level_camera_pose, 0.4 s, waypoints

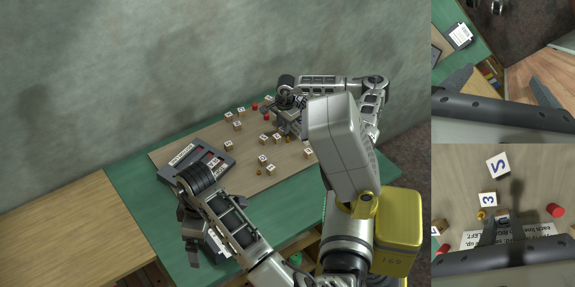R 190 1412 1358, 0 100 0, -63 0 78, 25. L -70 1005 635, 0 100 0, -23 0 -97, 110. Base. Camera 1453, -3 74 67, 100 4 0
R547853589500600500437500578025 L482751409500600500477500403110 B500500500

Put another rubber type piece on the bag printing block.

R547846589500600500438500578000 L483751408
